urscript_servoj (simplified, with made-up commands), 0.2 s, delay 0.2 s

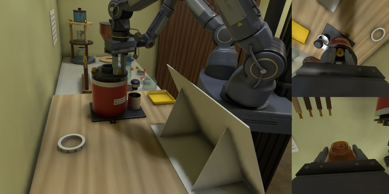R joints 18 45 -11 100 -67 -69 20, 620 -246 262, 82 57 0, -57 82 0, 79. L joints -21 46 -1 81 -20 61 -10, 527 58 212, 0 0 -100, 65 76 0, 28. Torso joints 535. Base. Camera 406 836 470, 1 -91 -42, -100 -5 7
right: servoj([0.3173, 0.7780, -0.1936, 1.7490, -1.1684, -1.2053, 0.3449])
right: rq_move(71)
left: servoj([-0.3611, 0.8073, -0.0239, 1.4110, -0.3551, 1.0664, -0.1729])
left: rq_move(189)
set_torso([0.535])
set_base([0.000, 0.000, 0.0000])

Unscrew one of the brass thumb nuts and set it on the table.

right: servoj([0.3174, 0.7772, -0.1935, 1.7497, -1.1682, -1.2066, 0.3445])
right: rq_move(75)
left: servoj([-0.3647, 0.8129, -0.0238, 1.4056, -0.3548, 1.0706, -0.1693])
left: rq_move(210)
set_base([0.000, 0.000, 0.0004])
